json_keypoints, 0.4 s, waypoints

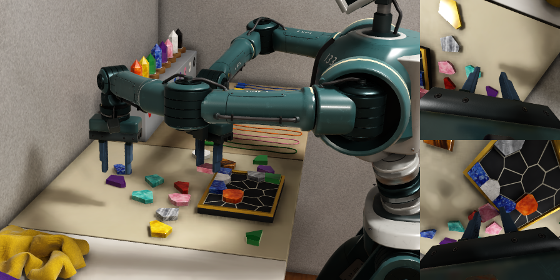R 404 -58 74, 0 0 -100, -91 41 0, 41. L 580 100 105, 0 -1 -100, 99 13 0, 44. Base. Camera 17 1420 715, 24 -91 -35, -96 -26 3
{"right": {"points": [403.2, -58.4, 194.4, 431.5, -70.8, 74.4, 375.7, -45.5, 74.3]}, "left": {"points": [580.0, 100.6, 224.7, 611.6, 103.7, 104.7, 548.5, 95.6, 104.7]}, "base": [0.0, 0.0, 0.000]}

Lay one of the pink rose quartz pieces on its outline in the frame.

{"right": {"points": [338.4, 21.4, 191.9, 365.0, 13.5, 71.9, 312.2, 30.3, 71.9]}, "left": {"points": [579.9, 100.5, 224.8, 611.6, 103.5, 104.8, 548.4, 95.6, 104.8]}}
